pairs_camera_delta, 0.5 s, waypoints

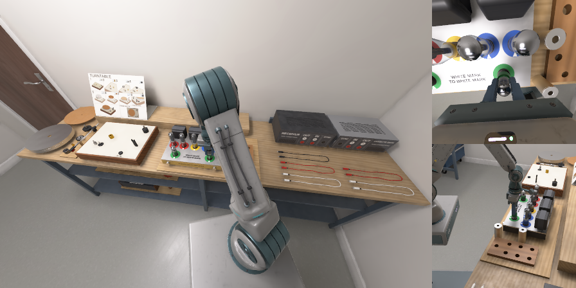R -37 50 815, 1 67 74, 99 9 -9, 27. Base. Head -10 48. Camera 758, 0 -67 -74

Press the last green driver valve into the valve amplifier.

position x=+1 y=+14 z=+14 rotation rx=+0.0 ry=+0.1 rz=+0.0 grip=-11 | base forward=+0 left=+0 turn_left=+0.0
